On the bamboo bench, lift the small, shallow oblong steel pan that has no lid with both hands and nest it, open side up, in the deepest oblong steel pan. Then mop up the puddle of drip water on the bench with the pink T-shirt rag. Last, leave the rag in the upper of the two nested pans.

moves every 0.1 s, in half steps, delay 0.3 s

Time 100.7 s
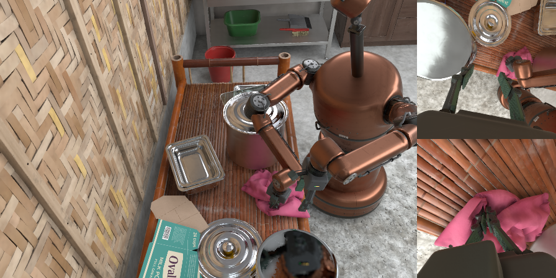C544 R551859496492598518421483559003e537759564 L563760436485598511504490599070e653708461

R492432506e488454517
R489416509497500500500e486444521
R489398509e487436526
R489384509496500498500e487434531
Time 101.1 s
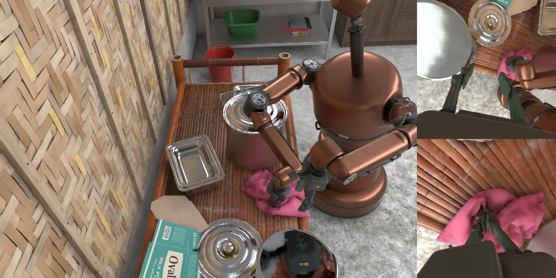C544 R551854496492598517421483559003e535756566 L563760436485598511504490599070e653708461

R485376510e489432534
R485372510496502498500e492432535
R486374511e497436531
R487376510498500497500e499436531
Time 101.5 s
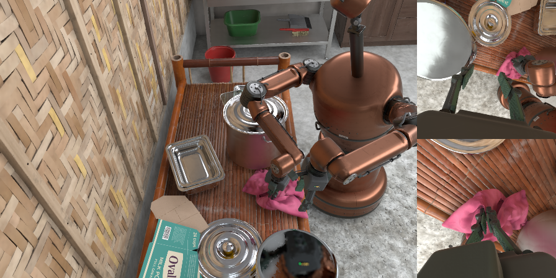C544 R548837497492599515421485559003e532745571 L563760436485598511504490599070e653708461

R487374510496500498500
R486372511
R486372511497500500500
R485372510499500498500e512444524
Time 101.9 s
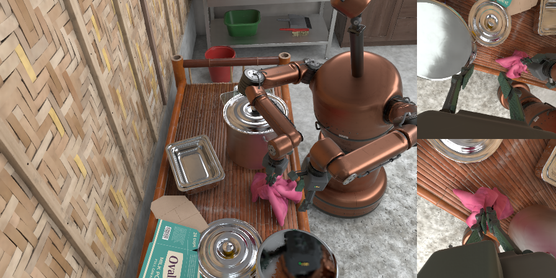C544 R546813499493599512421487560003e531732578 L563760436485598511504490599070e653708461

R485372510496500498500e515444522
R486374511e518446519
R483378514497500500500e517450522
R478384517496502501500
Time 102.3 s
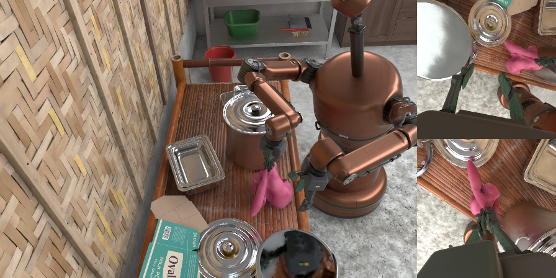C544 R543789501494599509421489560003e532722584 L563760436485598511504490599070e653708461

R469392522
R460402530495500504500
R447420537495500507500
R435434544496500508500
